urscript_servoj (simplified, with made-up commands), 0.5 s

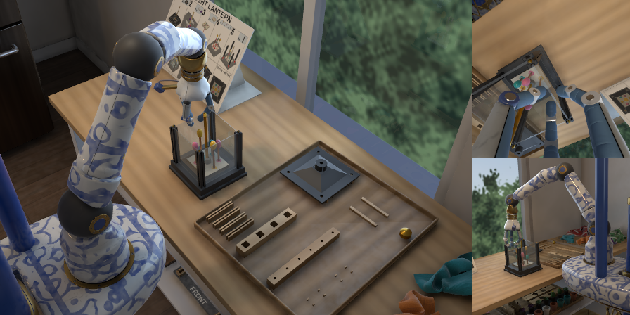R joints -6 29 28 96 -11 56 6, 484 233 168, 0 7 -100, 86 51 4, 20, tips 0 -18 146, 16 9 147, -16 9 146. Torso joints 579. Base. Camera -152 -791 1135, 45 58 -68, 79 -61 0
servoj([-0.1060, 0.5044, 0.4824, 1.6819, -0.1984, 0.9724, 0.0983])
rq_move(219)
set_thumb([0.000, -0.018, 0.146])
set_index([0.016, 0.009, 0.147])
set_middle([-0.016, 0.009, 0.146])
set_torso([0.579])
set_base([0.000, 0.000, 0.0000])

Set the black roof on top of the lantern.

servoj([-0.0964, 0.5811, 0.4671, 1.4574, -0.2059, 1.1238, 0.0349])
rq_move(169)
set_thumb([0.000, -0.032, 0.146])
set_index([0.028, 0.016, 0.147])
set_middle([-0.028, 0.016, 0.146])
